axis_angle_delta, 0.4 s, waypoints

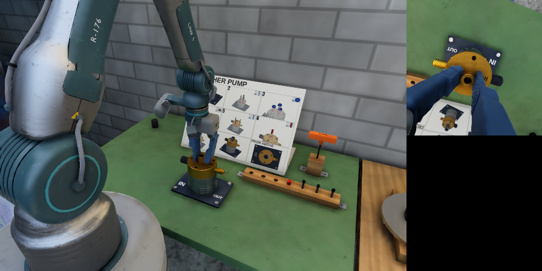R 443 -39 124, 1 0 -100, 4 100 0, 23. Base. Camera -146 -342 601, 77 37 -52, 43 -90 -2

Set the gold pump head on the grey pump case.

position: 0.0 0.1 0.2; rotation: -0.34 0.93 -0.14 0.1; gripper: 3.8
base: 0.0 0.0 0.0
